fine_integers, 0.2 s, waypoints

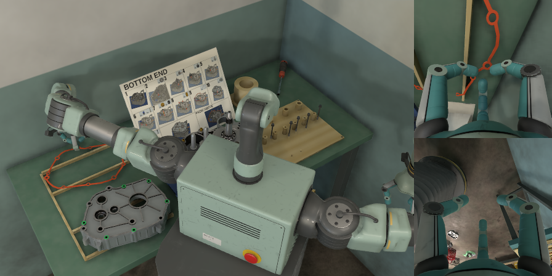R 361 -366 188, 0 0 -100, -7 -100 0, 60, tips 0 -38 147, 32 19 147, -33 19 146. L 249 761 33, 0 -1 -100, -19 98 -1, 23, tips 0 22 131, 15 -9 131, -15 -9 131. Base. Camera -647 -227 1295, 64 31 -70, 45 -89 0
36057,-36616,18838,31380,-1071,15,5989,0,-3815,14666,3250,1888,14687,-3303,1899,14634,24908,76070,3330,2952,-31253,107,2259,0,2207,13136,1544,-921,13072,-1537,-904,13077,0,0,0

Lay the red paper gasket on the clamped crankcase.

36049,-36724,18835,31400,-1068,-46,5885,0,-3748,14663,3256,1900,14680,-3247,1824,14626,24998,76338,2330,3198,-31297,27,2739,0,2207,13236,1873,-1127,13287,-1844,-1112,13296,-13,22,-8
